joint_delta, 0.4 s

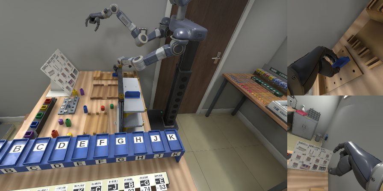R joints -35 85 38 61 -48 -70 6, 725 -80 1319, 40 8 -91, 90 -22 38, 36, tips 15 11 124, 23 82 126, 6 40 64, -10 40 66, -22 40 59. L joints -11 59 -87 42 77 -30 -45, 538 -176 848, 31 1 -95, -5 100 0, 18, tips 15 -30 124, 24 -64 125, 6 -63 125, -10 -40 66, -22 -39 59. Torso joints 683. Base. Camera 465 1178 1610, -15 -78 -61, -99 11 10

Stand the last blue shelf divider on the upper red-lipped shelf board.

R500500500500500500500499t500500500i500500500m500499500r500500499l501500499 L500501500500500500500490t500495500i500504500m500505500r500500500l500500500 B500500500
